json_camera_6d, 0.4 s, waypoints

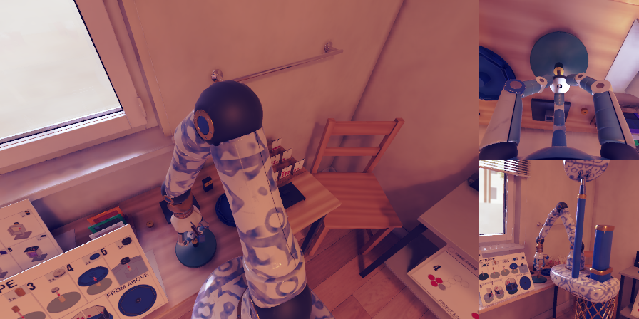R -162 251 748, 0 70 72, -99 11 -10, 24, tips 0 -19 145, 18 10 146, -17 10 146. Base. Head -29 46. Camera 1549, 0 -69 -72
{"arm": {"position": [-0.162, 0.251, 0.748], "rotation": [0.148, 0.709, -0.689, -0.989, 0.110, -0.100], "gripper": 0.024, "thumb": [0.000, -0.019, 0.145], "index": [0.018, 0.010, 0.146], "middle": [-0.017, 0.010, 0.146]}, "base": [0.000, 0.000, 0.000], "head": [-0.509, 0.803]}

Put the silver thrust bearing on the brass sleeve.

{"arm": {"position": [-0.161, 0.253, 0.747], "rotation": [0.149, 0.712, -0.686, -0.989, 0.107, -0.103], "gripper": 0.010, "thumb": [0.001, -0.001, 0.136], "index": [-0.007, -0.004, 0.130], "middle": [0.007, -0.001, 0.130]}, "base": [0.000, 0.000, 0.000], "head": [-0.509, 0.803]}
